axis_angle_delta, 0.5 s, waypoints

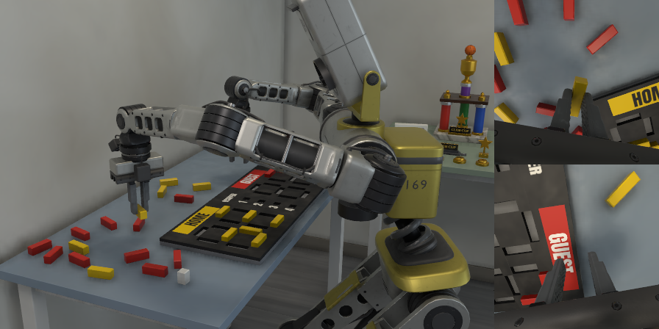R 316 -383 84, -1 0 -100, 95 -32 -1, 33. L 537 2 88, 0 0 -100, -86 -51 0, 15. Base. Camera 277 1219 592, 1 -95 -31, -100 -1 0

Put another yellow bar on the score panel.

right position: 18.7 6.8 -0.4; rotation: 0.01 -0.06 1.00 11.3
left position: -16.7 -3.1 -0.4; rotation: 0.01 0.01 1.00 27.7; gripper: 0.0
base: 0.0 0.0 0.0
